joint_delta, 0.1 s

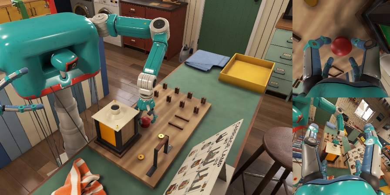R joints 35 45 5 103 128 -80 62, 416 -215 1273, -4 100 -7, 97 2 -26, 126, tips 0 -73 123, 72 0 123, 0 72 123, -72 0 123. L joints 83 52 -100 99 -89 61 -14, 451 221 926, -1 -1 -100, 24 -97 1, 67, tips 0 40 123, 40 0 123, 0 -40 123, -40 0 123. Torso joints 530. Camera 1014 -299 1628, -59 54 -60, 67 74 2

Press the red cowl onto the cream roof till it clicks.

R500500500501500500500500 L481484495483484486502492t500495500i495500500m500505500r505500500
